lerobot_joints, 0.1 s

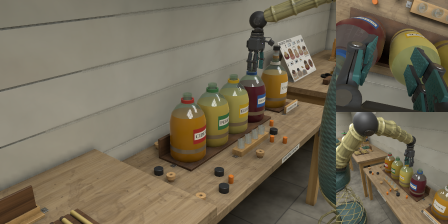R joints 165 48 4 105 -53 -68 22, 644 -519 348, 1 -1 -100, 11 99 0, 53. Torso joints 562. Base. Camera 6 1119 770, 55 -75 -36, -81 -58 -3
{"j1.pos": 164.9, "j2.pos": 48.5, "j3.pos": 4.3, "j4.pos": 105.3, "j5.pos": -53.3, "j6.pos": -68.0, "j7.pos": 22.0, "grip.pos": 48, "t1.pos": 561.9, "forward.pos": 0.0, "left.pos": 0.0, "turn_left.pos": 0.0}

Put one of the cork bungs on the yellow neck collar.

{"j1.pos": 165.7, "j2.pos": 47.4, "j3.pos": 4.0, "j4.pos": 112.1, "j5.pos": -53.8, "j6.pos": -64.3, "j7.pos": 27.3, "grip.pos": 48, "t1.pos": 562.2, "forward.pos": -0.1, "left.pos": 0.0, "turn_left.pos": 0.0}
